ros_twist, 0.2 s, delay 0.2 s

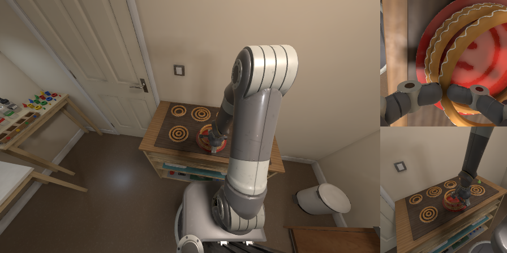R 461 -5 85, 20 -2 -98, 97 -11 20, 5, tips 0 -14 158, 30 95 176, 0 14 161, -30 94 176. Base. Camera 15 157 872, 61 0 -79, 0 -100 0

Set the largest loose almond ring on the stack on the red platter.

twist: {linear: {x: -0.001, y: 0.005, z: -0.032}, angular: {x: 0.00, y: 0.00, z: 0.00}}
gripper: {position: 0.000}
thumb: {thumb_x: 0.000, thumb_y: 0.000, thumb_z: 0.000}
index: {index_x: 0.000, index_y: 0.000, index_z: 0.000}
middle: {middle_x: 0.000, middle_y: 0.000, middle_z: 0.000}
ring: {ring_x: 0.000, ring_y: 0.000, ring_z: 0.000}
cmd_vel: {linear: {x: 0.000, y: 0.000}, angular: {z: 0.00}}
